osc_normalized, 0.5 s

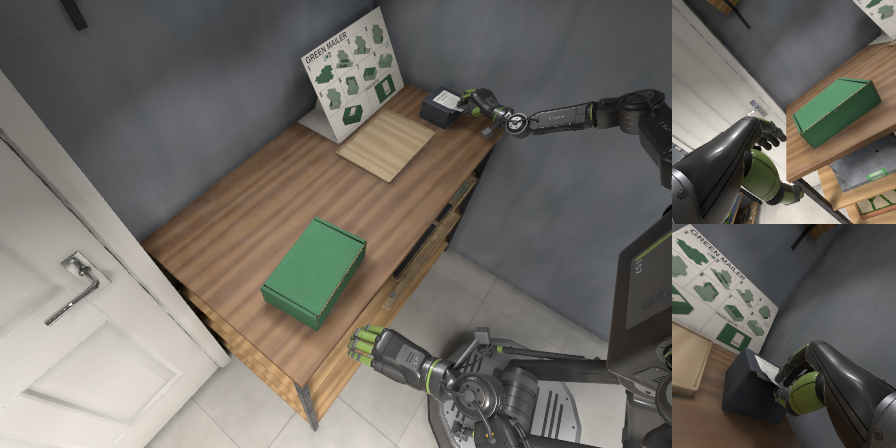R 567 -636 942, 63 -35 -69, 60 -34 72, 5, tips 15 35 123, 21 54 125, 4 57 126, -13 54 122, -28 53 109. L 477 285 1016, 41 -3 -91, -91 10 -41, 70, tips 15 -5 124, 21 -89 126, 4 -89 125, -12 -90 121, -27 -89 109. Base. Camera 443 524 1770, 27 -51 -82, -88 -47 0

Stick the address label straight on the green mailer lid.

[0.004, 0.001, 0.005, 0.000, 0.000, 0.000, 1.00, 0.000, 0.000, 0.000, 0.000, 0.000, 0.000, 0.000, 0.000, 0.000, 0.000, -0.009, -0.002, 0.000, 0.000, 0.000, 0.000, 0.000, 0.000, 0.000, 0.000, 0.000, -0.45, 0.000, 0.000, 0.000, 0.000, 0.000, 0.000, 0.000, 0.000, 0.000, 0.000, 0.000, 0.000, 0.000, 0.000, 0.000, 0.000, 0.000, 0.000]
